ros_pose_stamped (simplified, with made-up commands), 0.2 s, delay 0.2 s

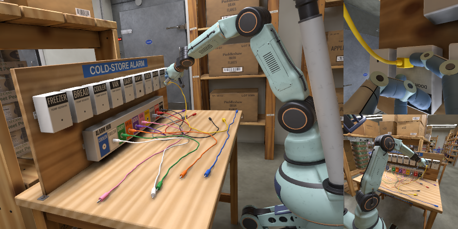R 603 -302 224, 66 -55 -51, 75 52 41, 33, tips 0 28 102, 20 11 147, -19 11 146. Base. Camera 103 909 371, 37 -89 -26, -93 -36 -8
pose: {position: {x: 0.6029, y: -0.3025, z: 0.2239}, orientation: {x: 0.489, y: 0.720, z: -0.051, w: 0.490}}
gripper: {position: 0.0331}
thumb: {thumb_x: 0.0000, thumb_y: 0.0281, thumb_z: 0.1022}
index: {index_x: 0.0204, index_y: 0.0108, index_z: 0.1466}
middle: {middle_x: -0.0195, middle_y: 0.0112, middle_z: 0.1464}
base: {forward: 0.0000, left: 0.0000, turn_left: 0.000}

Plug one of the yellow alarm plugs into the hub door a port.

pose: {position: {x: 0.6025, y: -0.3038, z: 0.2244}, orientation: {x: 0.527, y: 0.723, z: -0.001, w: 0.447}}
gripper: {position: 0.0333}
index: {index_x: 0.0205, index_y: 0.0111, index_z: 0.1463}
middle: {middle_x: -0.0199, middle_y: 0.0117, middle_z: 0.1466}
